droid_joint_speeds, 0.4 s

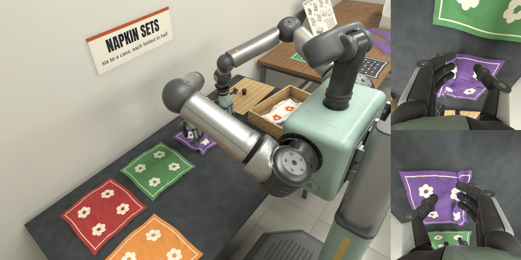R joints 115 21 -123 94 -66 22 -18, 565 -131 90, 0 0 -100, -100 3 0, 38, tips 0 -46 145, 23 9 147, 0 10 147, -23 9 147. L joints 116 11 -126 87 -61 27 -12, 578 70 93, 0 0 -100, 100 5 0, 37, tips 0 45 145, 23 -9 147, 0 -9 146, -23 -9 146. Torso joints 652. Base. Camera -122 714 934, 56 -53 -64, -73 -67 -9

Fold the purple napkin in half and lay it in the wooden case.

[-0.06, -0.33, -0.12, -0.65, 0.02, 0.28, -0.20, 0.70, 0.000, 0.000, 0.000, 0.000, 0.000, 0.000, 0.000, 0.000, 0.000, 0.000, 0.000, 0.000, -0.12, -0.15, -0.06, -0.57, -0.12, 0.19, -0.33, 0.71, 0.000, 0.000, 0.000, 0.000, 0.000, 0.000, 0.000, 0.000, 0.000, 0.000, 0.000, 0.000, -0.002, 0.000, 0.000, 0.000]
